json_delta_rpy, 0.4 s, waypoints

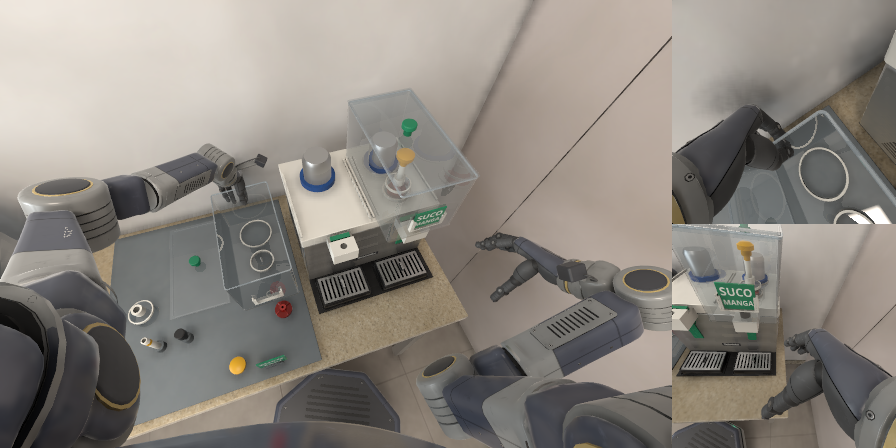R 383 -289 256, -3 50 -87, 100 6 0, 96, tips 15 -12 123, 21 106 124, 4 106 125, -13 107 122, -28 104 102. L 616 344 113, -20 -8 -98, -89 -40 21, 0, tips 16 -39 124, 21 -51 126, 8 -52 124, -14 -50 122, -28 -48 109. Base. Head 6 57. Camera 103 8 821, 54 5 -84, 10 -100 0

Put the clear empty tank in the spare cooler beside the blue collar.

{"right": {"position": {"x": 0.1, "y": -0.1, "z": -0.1}, "rotation": {"roll": 0.1, "pitch": 0.0, "yaw": 0.0}}, "left": {"position": {"x": -0.3, "y": 0.3, "z": 6.7}, "rotation": {"roll": -1.5, "pitch": 3.1, "yaw": -4.2}, "thumb": {"thumb_x": 8.0, "thumb_y": -48.2, "thumb_z": -34.0}, "index": {"index_x": -3.1, "index_y": 29.0, "index_z": -16.6}, "middle": {"middle_x": -3.5, "middle_y": 11.1, "middle_z": -6.3}, "ring": {"ring_x": 2.2, "ring_y": 7.1, "ring_z": -3.6}, "little": {"little_x": 1.1, "little_y": 1.5, "little_z": -0.6}}, "base": {"forward": -0.1, "left": 0.1, "turn_left": 0.0}}
